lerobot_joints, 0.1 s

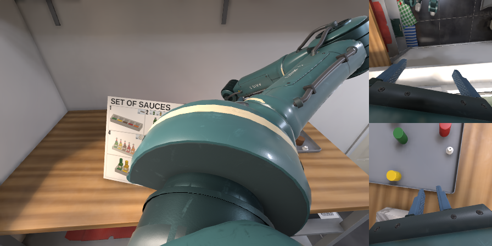R joints 62 136 -106 102 -100 57 116, -36 -688 952, -28 -25 -93, -60 80 -4, 28. L joints 135 35 -114 86 126 -97 46, 459 189 1254, 0 0 -100, 0 100 0, 110. Torso joints 455. Base. Head -76 36. Camera 51 -85 1398, 20 -78 -59, -97 -25 0
{"right_j1.pos": 62.1, "right_j2.pos": 136.5, "right_j3.pos": -106.1, "right_j4.pos": 101.7, "right_j5.pos": -100.5, "right_j6.pos": 57.2, "right_j7.pos": 115.6, "right_grip.pos": 26, "left_j1.pos": 135.3, "left_j2.pos": 34.9, "left_j3.pos": -113.6, "left_j4.pos": 86.4, "left_j5.pos": 125.7, "left_j6.pos": -97.2, "left_j7.pos": 46.0, "left_grip.pos": 100, "t1.pos": 454.9, "forward.pos": 0.0, "left.pos": 0.0, "turn_left.pos": 0.0, "pan.pos": -75.8, "tilt.pos": 36.2}

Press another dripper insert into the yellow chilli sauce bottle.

{"right_j1.pos": 64.4, "right_j2.pos": 138.7, "right_j3.pos": -112.7, "right_j4.pos": 96.2, "right_j5.pos": -97.1, "right_j6.pos": 54.5, "right_j7.pos": 114.5, "right_grip.pos": 26, "left_j1.pos": 135.3, "left_j2.pos": 34.9, "left_j3.pos": -113.6, "left_j4.pos": 86.4, "left_j5.pos": 125.7, "left_j6.pos": -97.2, "left_j7.pos": 46.0, "left_grip.pos": 100, "t1.pos": 454.7, "forward.pos": 0.0, "left.pos": 0.0, "turn_left.pos": 0.0, "pan.pos": -75.7, "tilt.pos": 36.2}
